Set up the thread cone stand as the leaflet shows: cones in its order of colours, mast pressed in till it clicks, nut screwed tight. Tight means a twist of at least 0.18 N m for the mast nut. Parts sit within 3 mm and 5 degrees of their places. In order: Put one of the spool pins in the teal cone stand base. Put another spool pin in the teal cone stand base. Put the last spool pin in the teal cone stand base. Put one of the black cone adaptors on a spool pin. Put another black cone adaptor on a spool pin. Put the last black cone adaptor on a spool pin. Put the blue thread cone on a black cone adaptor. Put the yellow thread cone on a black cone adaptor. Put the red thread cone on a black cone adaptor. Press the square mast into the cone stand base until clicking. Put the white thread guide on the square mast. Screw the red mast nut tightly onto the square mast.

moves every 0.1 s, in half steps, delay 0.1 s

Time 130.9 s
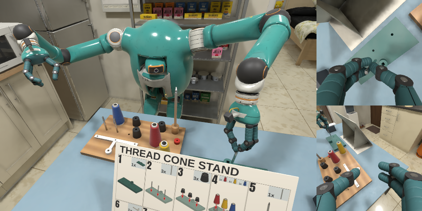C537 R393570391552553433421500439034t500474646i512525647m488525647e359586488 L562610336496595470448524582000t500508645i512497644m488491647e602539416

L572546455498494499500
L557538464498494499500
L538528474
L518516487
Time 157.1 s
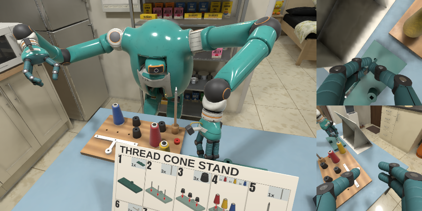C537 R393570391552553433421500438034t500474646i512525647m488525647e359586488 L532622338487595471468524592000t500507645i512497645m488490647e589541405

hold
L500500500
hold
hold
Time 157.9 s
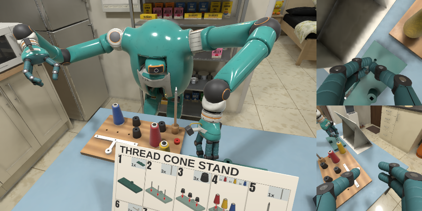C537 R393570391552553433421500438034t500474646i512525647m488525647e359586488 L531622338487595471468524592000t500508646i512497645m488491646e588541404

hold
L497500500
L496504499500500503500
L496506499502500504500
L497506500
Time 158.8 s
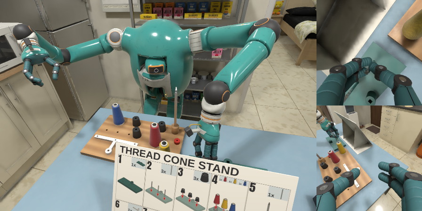C537 R393570391552553433421500438034t500474646i512525647m488525647e359586488 L530624338486595472467522592000t500508646i512497645m488491646e588542404

L500506500
L500506500
L500508500
L500510500
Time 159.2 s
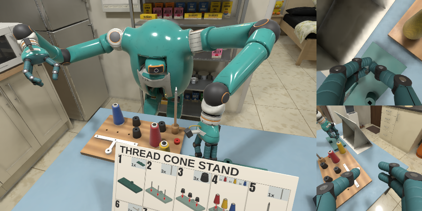C537 R393570391552553433421500438034t500474646i512525647m488525647e359586488 L530625338486595472467522592000t500508646i512497645m488491646e588542404

L500510500
L500510500
L500508500
hold
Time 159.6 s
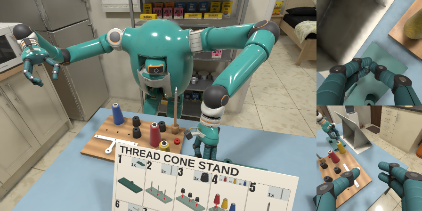C537 R393570391552553433421500438034t500474646i512525647m488525647e359586488 L530627338486595472467522592000t500508646i512497645m488491646e588543403

hold
hold
Lt500496499i500501500m500504499
Lt500499500i500501500m500501500
Lt500502500i500498500m500499500
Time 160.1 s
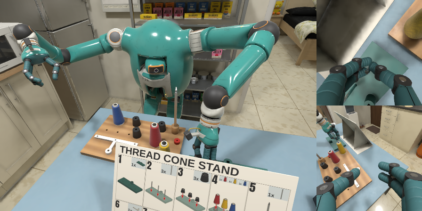C537 R393570391552553433421500438034t500474646i512525647m488525647e359586488 L530627338486595472467522592000t500508646i512497645m488490647e588543403

Lt500503500i500497500m500498500
Lt500504499i500495500m500497499
Lt500509499i500490500m500492499
Li500490501m500493500
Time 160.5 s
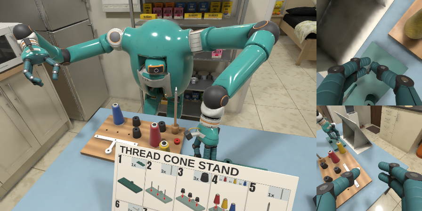C537 R393570391552553433421500438034t500474646i512525647m488525647e359586488 L530627338486595472467522592004t500512646i512494645m488488646e588543403

Li500491502m500496501
hold
Li500497501
hold
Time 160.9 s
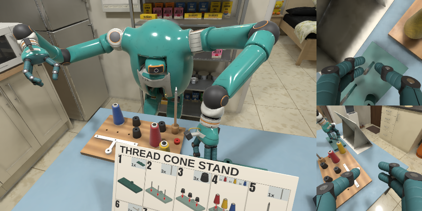C537 R393570391552553433421500438034t500474646i512525647m488525647e359586488 L530627338486595472467522592019t500519645i512484647m488482647e588543403

Li500499500
hold
hold
hold
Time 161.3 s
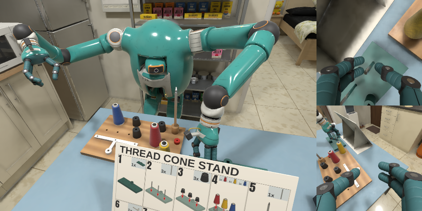C537 R393570391552553433421500438034t500474646i512525647m488525647e359586488 L530627338486595472467522592019t500519645i512483647m488483647e588543403

hold
hold
hold
L500476500
L496452505500498500500t500504500i500495500m500496500
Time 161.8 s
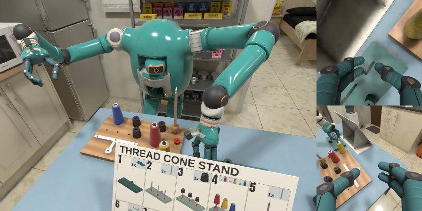C537 R393570391552553433421500438034t500474646i512525647m488525647e359586488 L530627338486595472467522592019t500519645i512483647m488483647e588543404

L477442520499490504500t500512500i500487500m500487500
L455448538498480509500t500512500
L438456553498474512500i500491500e491468508
L426466564500472513500e482468503
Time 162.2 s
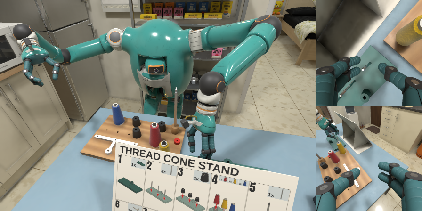C537 R393570391552553433421500438034t500474646i512525647m488525647e359586488 L525616342485594470460522589037t500528645i512473647m488473647e589539406

L421474570500470513500e476472499
L421478570499470514500e468474495
L421480570499470514500e461474492
L420484572500470516500e450476489
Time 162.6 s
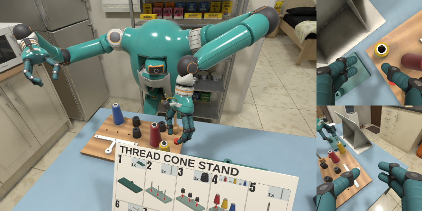C537 R393570391552553433421500438034t500474646i512525647m488525647e359586488 L507609359483592465437517576045t500531645i512470647m488470647e581531405

L418486571500470516500
L420494572500470513500
L418494571499470514500
L418498571499470514500e411478490
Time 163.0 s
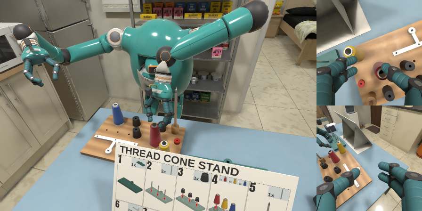C537 R393570391552553433421500438034t500474646i512525647m488525647e359586488 L489607374482590460420511559045t500531645i512469647m488470647e567526402

L421508567500470513500e401482493
L425516563500472513500
L439522551501476511500
L460522534501482508500
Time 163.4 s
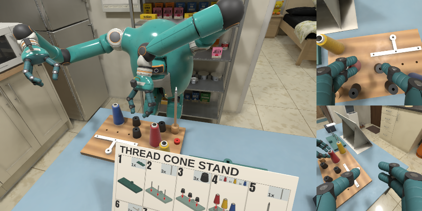C537 R393570391552553433421500438034t500474646i512525647m488525647e359586488 L472609389483588456409503541045t500532645i512470647m488470647e546525400

L481514518
L493504505499498502500
hold
hold
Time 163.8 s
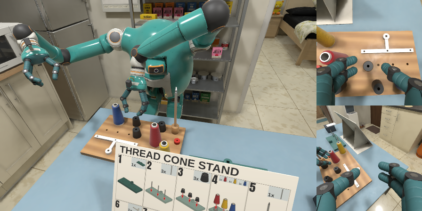C537 R393570391552553433421500438034t500474646i512525647m488525647e359586488 L469611392483587454406500535045t500532645i512469647m488470647e542526400

L500522500
L500546500
L500560500e481530485
L500562500500500503500e480530487
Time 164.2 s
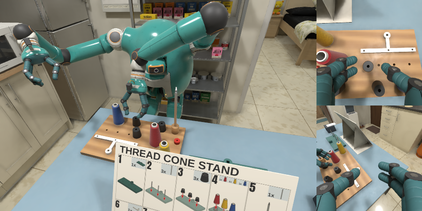C537 R393570391552553433421500439034t500474646i512525647m488525647e359586488 L469616392483587454407500535045t500532645i512469647m488470647e541529399

Re500502500 L500562500e481538485
L501564498
L500552497
L502550501
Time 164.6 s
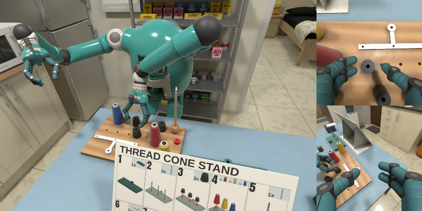C537 R393569391552553433421500438034t500474646i512525647m488525647e359586488 L469631392482587455406499535045t500532645i512469647m488470647e536539395

L500540500
L500534500
L500518500
hold
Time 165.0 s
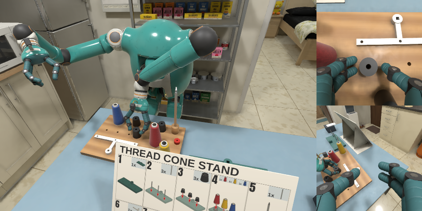C537 R393570391552553433421500438034t500474646i512525647m488525647e359586488 L469639392482587455406499535045t500532645i512469647m488470647e534544394

L500500500
Lt500496500i500504500m500505500
Li500505500m500506500
Lt500495500i500505500m500506500
Lt500495500i500505500m500506500
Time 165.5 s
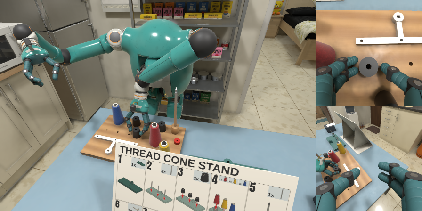C537 R393570391552553433421500438034t500474646i512525647m488525647e359586488 L469640392482587455406499535038t500528645i512473647m488474647e534545394

Lt500496500i500505500m500506500
Lt500499500i500505500m500503499
Lt500501500i500505500m500501499
Li500505500
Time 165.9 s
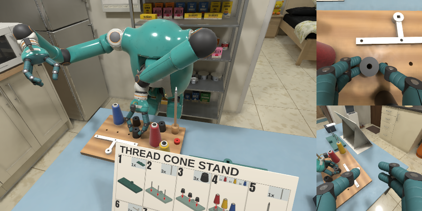C537 R393570391552553433421500438034t500474646i512525647m488525647e359586488 L469640392482587455406499535031t500526646i512478647m488477647e534545394

Lt500498500i500501500m500502500
Lt500494499i500502499m500505499
Lt500492498i500503499m500506499
L500502500i500504498
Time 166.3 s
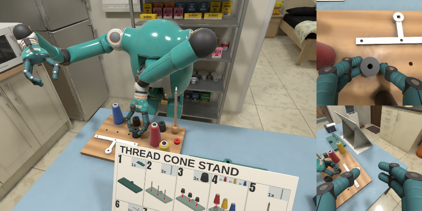C537 R393570391552553433421500438034t500474646i512525647m488525647e359586488 L469640392482587455406499535031t500526646i512479647m488478647e534545394

Lt500493498i500505498
Lt500493498m500506498
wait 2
L498476493500498500500t500492498e502476507
L497448485500496500500i500505499
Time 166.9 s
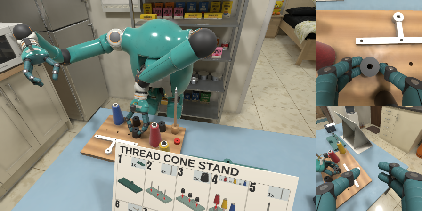C537 R393570391552553433421500438034t500474646i512525647m488525647e359586488 L469639392482587455406499535029t500525645i512480646m488478646e534543394

L500422474500494500500m500506499
L507414465500492500500
L520408455500492500500i500506498m500507498
Re500502500 L534414451500492500500t500492498e559450519
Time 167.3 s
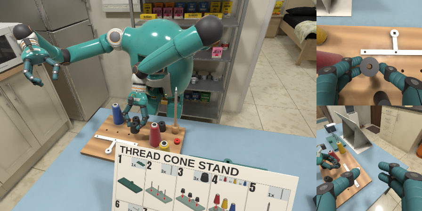C537 R393570391552553433421500438034t500474646i512525647m488525647e359586488 L469622385484587454405499531029t500525645i512479647m488478647e543532397

L549424447500492500500
L561434446500490500500
L572446448500490500500t500491497
L581456449501492498500
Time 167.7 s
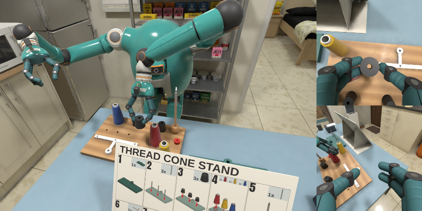C537 R393570391552553433421500438034t500474646i512525647m488525647e359586488 L481606374487587453403499524029t500525645i512480646m488478647e560525401

L588466450501492498500m500508498e581494523
L590474451498490499500e580498525
L593482457498490499500e580508525
L595486458500492500500e577512528
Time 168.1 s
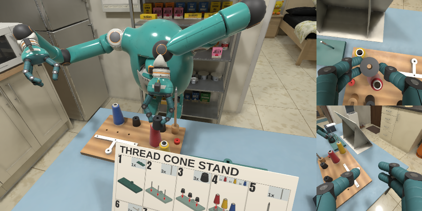C537 R393570391552553433421500438034t500474646i512525647m488525647e359586488 L498600364490587453402499519029t500525645i512480646m488478647e573525405

L596496459500492500500e573516530
L598498460500490500500
L600502464500490500500
L601508466500492497500
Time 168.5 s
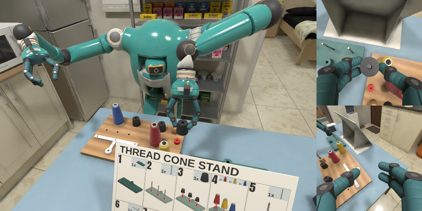C537 R393570391552553433421500438034t500474646i512525647m488525647e359586488 L521598354493587452401499511029t500525645i512480646m488478647e594530413

L600514464500492497500
L599518466500490500500
L597522468500490500500e544522532
L597526468500492500500e535516530
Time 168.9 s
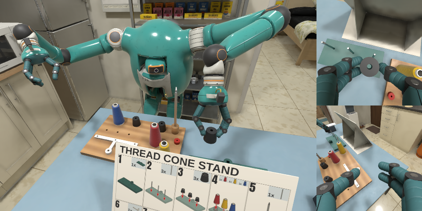C537 R393570391552553433421500438034t500474646i512525647m488525647e359586488 L543602347497588452400499505029t500525645i512480646m488478647e605536420

L595530468500492500500
L593534467498492499500
L590540467498492499500
L583542469500492500500
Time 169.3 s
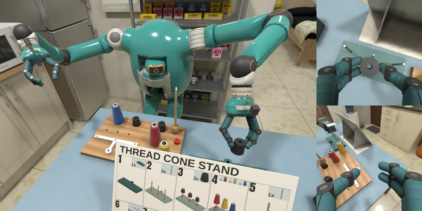C537 R393570391552553433421500438034t500474646i512525647m488525647e359586488 L564609339500587451400499499029t500525645i512480646m488478647e610540425

L566536475500492500500
L545528482
L523516490
hold
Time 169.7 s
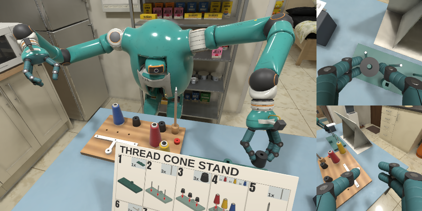C537 R393570391552553433421500438034t500474646i512525647m488525647e359586488 L577616334502588452400499495029t500525645i512480646m488478647e611542425

L500500500500498500500
hold
hold
L501498483501500498500
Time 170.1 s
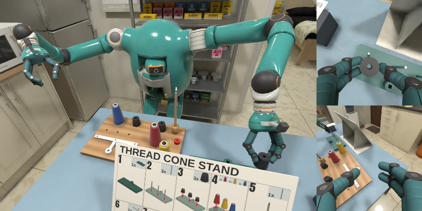C537 R393570391552553433421500438034t500474646i512525647m488525647e359586488 L577616334502588452400499494029t500525645i512480646m488478647e611542425

L503498467504500498500
L503500464506500499500
L502504471
L501508483501500498500e482494484
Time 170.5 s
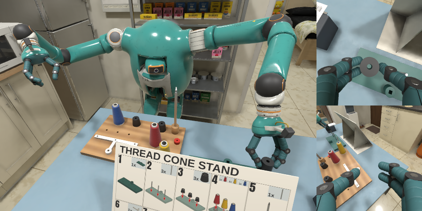C537 R393570391552553433421500439034t500474646i512525647m488525647e359586488 L578616328503589454400500494029t500525645i512480646m488478647e606542419

L502510494
L501510498
L502514501
hold
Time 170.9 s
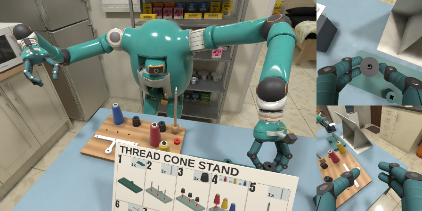C537 R393570391552553433421500438034t500474646i512525647m488525647e359586488 L578619327503589455400500494029t500525645i512480646m488478647e605542418

hold
hold
L500524500
L497550500
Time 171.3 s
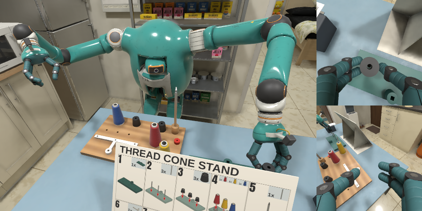C537 R393570391552553433421500438034t500474646i512525647m488525647e359586488 L578619327503589455400501494029t500525645i512480646m488478647e605542418

L498566499
L498568499
L500558500
L499542502500502500500e499520492
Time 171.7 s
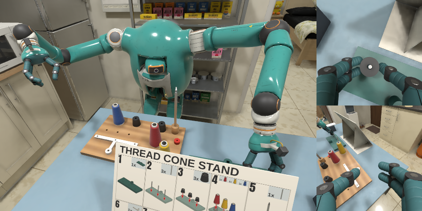C537 R393570391552553433421500439034t500474646i512525647m488525647e359586488 L578634327503589455400501494029t500525645i512480646m488478647e602546413

L500522503
hold
hold
L500504497
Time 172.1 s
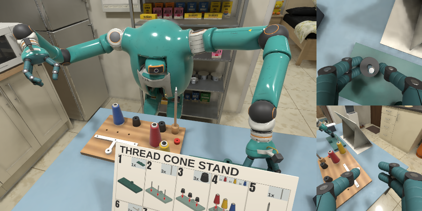C537 R393570391552553433421500438034t500474646i512525647m488525647e359586488 L578638327503589455400501495029t500525645i512480646m488478647e602548412

L501508496
L501506498
Lt500494499i500505499m500507498
Lt500498500i500502500m500502500
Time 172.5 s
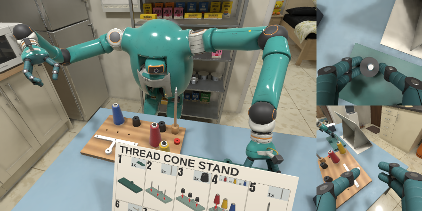C537 R393570391552553433421500438034t500474646i512525647m488525647e359586488 L578639327503589455400500495029t500525645i512480646m488478647e602549412

Lt500501500i500499500m500499500
Lt500502500i500498500m500498500
Lt500503500i500497500m500497500
Lt500504500i500496500m500495500
Lt500505500i500492500m500493500
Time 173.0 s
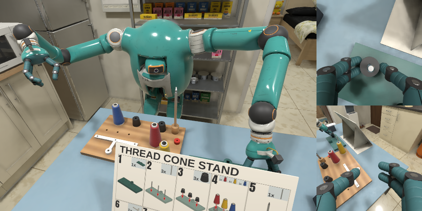C537 R393570391552553433421500438034t500474646i512525647m488525647e359586488 L578639327503589455400501495035t500528645i512477647m488476647e602549412

Lt500503500
Lt500501500
hold
hold
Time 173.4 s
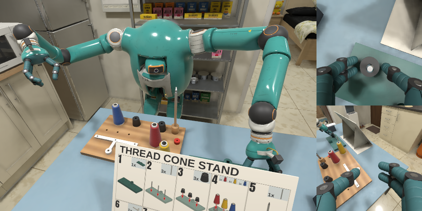C537 R393570391552553433421500438034t500474646i512525647m488525647e359586488 L578639327503589455400501495045t500532646i512470647m488470647e602549412

hold
L500476500
L500448503
L499428517502504501500
L495420535503508500500
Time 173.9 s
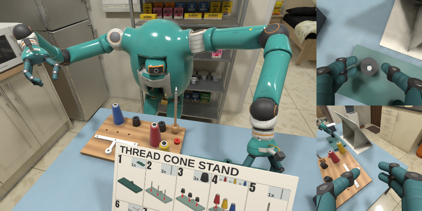C537 R393570391552553433421500438034t500474646i512525647m488525647e359586488 L578634327503589455400501495045t500532646i512470647m488469647e603547414

L480418548503512500500
L464422555504514498500
L446432559506514499500
L431440558506514499500
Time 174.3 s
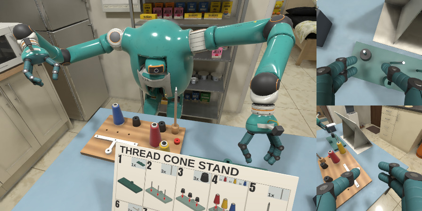C537 R393570391552553433421500438034t500474646i512525647m488525647e359586488 L572614338499590456400501504045t500532646i512470647m488469647e612542425

L422450556506514499500
L415458555503514500500e491482498
L411466554503514500500e483478489
L408470552506514499500e477476481
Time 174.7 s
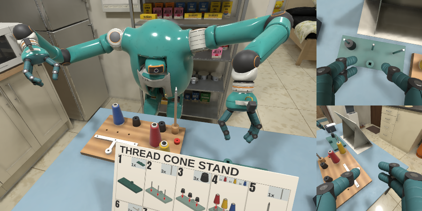C537 R393570391552553433421500438034t500474646i512525647m488525647e359586488 L558605349496591459401502514045t500532646i512470647m488469647e611540426

L406476551506514499500
L406480551504514501500
L403482551504514501500
L402486550504514498500
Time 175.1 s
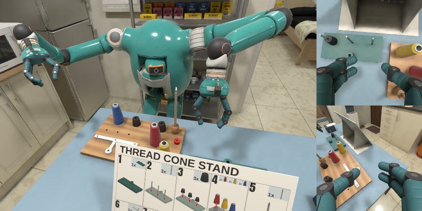C537 R393570391552553433421500438034t500474646i512525647m488525647e359586488 L535598362492592462403501525045t500532646i512470647m488469647e603534419

L402490550504514498500e440468463
L403492548504514501500e436466467
L405496549504514501500
L405500552504514501500
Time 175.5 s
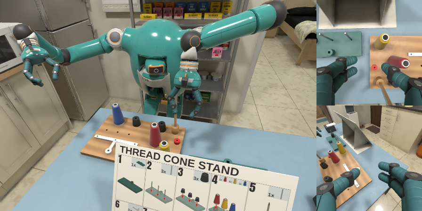C537 R393570391552553433421500439034t500474646i512525647m488525647e359586488 L513596373489593466406502535045t500532646i512470647m488469647e589527411

L404504554503514500500
L404508554503514500500e416478471
L407512556504514501500e413480477
L410516559504514501500e414486480
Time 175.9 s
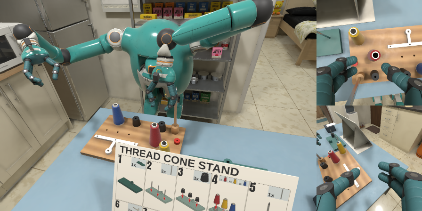C537 R393570391552553433421500439034t500474646i512525647m488525647e359586488 L493598385486594469411501545045t500532646i512470647m488469647e570523405

L416524564503514500500e412494482
L422530566503514500500e413496487
L431538571504514501500
L440542570504514501500
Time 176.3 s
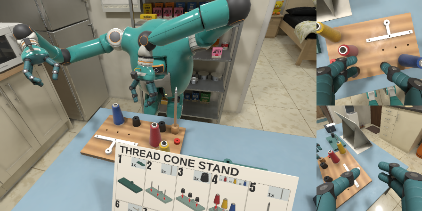C537 R393570391552553433421500439034t500474646i512525647m488525647e359586488 L477602397484595473415501553045t500532646i512470647m488469647e556522402

L457538560503512500500
L472530544503508500500
L487516523
hold
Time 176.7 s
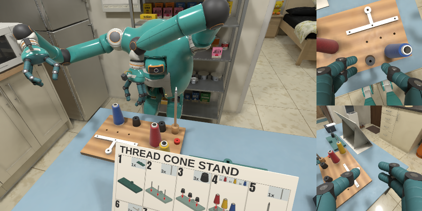C537 R393570391552553433421500438034t500474646i512525647m488525647e359586488 L466611411483596477420500560045t500532646i512470647m488469647e540524401

L500500500
hold
L500504500
L501522498
L501544498500502500500e486518492
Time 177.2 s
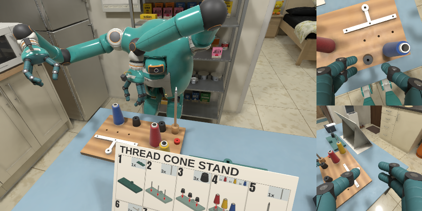C537 R393570391552553433421500438034t500474646i512525647m488525647e359586488 L466611411482596477420500560045t500532646i512470647m488469647e540525401

L500558500e480524489
L500562500
L502564501
L500562500500500500500
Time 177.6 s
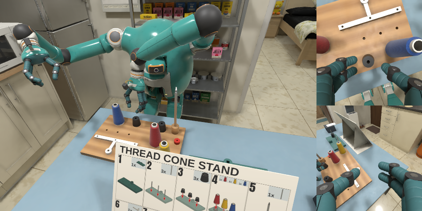C537 R393570391552553433421500438034t500474646i512525647m488525647e359586488 L466623411482596477420500560045t500532646i512470647m488469647e537530398

L500556500
L500548500
L502540501e487522494
L502532501
